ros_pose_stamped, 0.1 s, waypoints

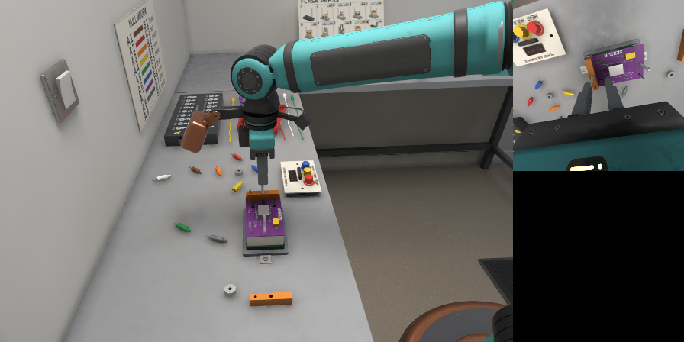R 652 -29 927, 0 0 -100, -37 93 0, 25. Base. Camera 422 576 1372, 31 -77 -56, -94 -35 -4
pose: {position: {x: 0.6524, y: -0.0292, z: 0.9269}, orientation: {x: 0.189, y: -0.982, z: 0.000, w: 0.001}}
gripper: {position: 0.0250}
base: {forward: 0.0000, left: 0.0000, turn_left: 0.000}

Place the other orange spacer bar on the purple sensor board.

pose: {position: {x: 0.6243, y: 0.0457, z: 0.9369}, orientation: {x: 0.192, y: -0.981, z: -0.002, w: 0.000}}
base: {forward: -0.0001, left: -0.0001, turn_left: 0.000}
